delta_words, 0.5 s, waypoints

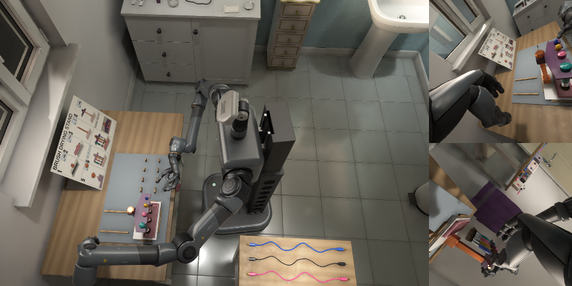R -261 1448 490, -71 -1 -71, 71 1 -71, 39, tips 17 19 124, 26 74 125, 6 75 125, -13 40 67. L -477 1320 169, 1 100 1, 53 0 -85, 46, tips 17 -15 124, 26 -78 125, 6 -78 125, -13 -40 66. Base. Camera 1597, -1 90 44, 100 1 0

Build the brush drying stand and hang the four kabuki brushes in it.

R right 2 away 2 tipaway 0 open 1t500499500i500500500m500500500r500500500 L up 1 near 1 open 1t500499500i500501500m500501500r500500499 B500500500
